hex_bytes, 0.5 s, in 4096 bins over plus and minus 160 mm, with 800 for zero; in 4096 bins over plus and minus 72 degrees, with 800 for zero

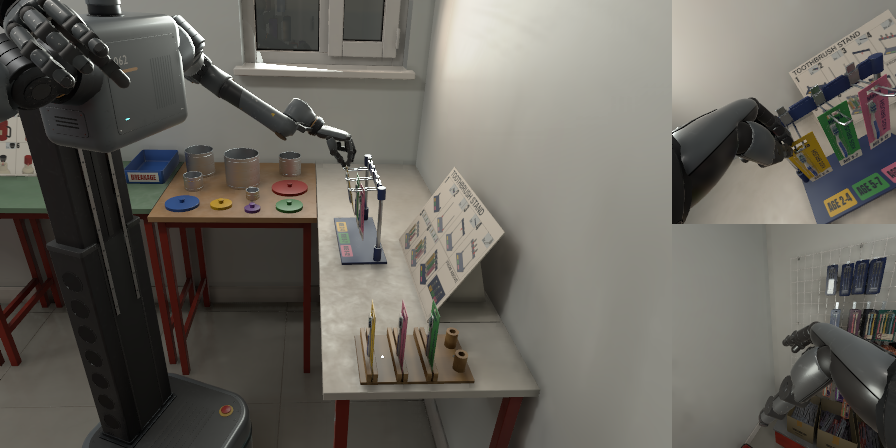R -264 101 562, 74 65 -15, 16 -39 -91, 96, tips 17 -13 122, 29 106 123, 6 107 125, -18 107 121. L 47 533 1439, 30 94 -14, -95 29 -5, 0, tips 17 -42 123, 24 -55 124, 6 -54 124, -14 -43 56. Base. Camera 772, 1 47 88, 100 -3 0

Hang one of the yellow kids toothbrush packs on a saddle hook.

8008008008008008000008008008008008008008008008008008008007F16B984777F7FD7C0FFF800800800800800800800800800800800800800800800
